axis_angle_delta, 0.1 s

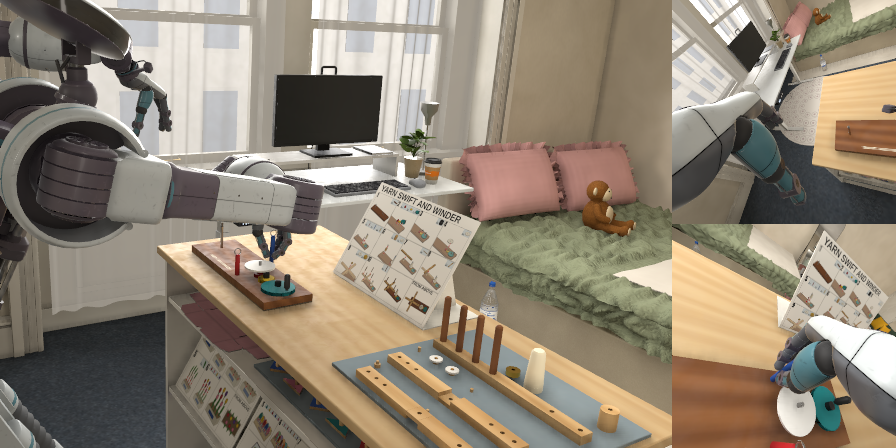R 688 274 80, 2 -5 -100, 93 -38 3, 2, tips 21 47 153, 34 69 154, 9 70 155. L 453 576 382, 0 0 -100, -82 -57 0, 119, tips 21 14 152, 30 -130 154, 6 -130 154. Base. Camera -233 -1396 755, 54 79 -29, 84 -54 7

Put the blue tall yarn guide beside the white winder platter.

right position: 0.0 0.0 0.0; gripper: 0.0; thumb: 0.0 -0.1 0.0; index: 0.0 -0.1 0.0; middle: 0.0 -0.1 0.0
left position: 0.0 0.0 0.0
base: 0.0 0.0 0.0
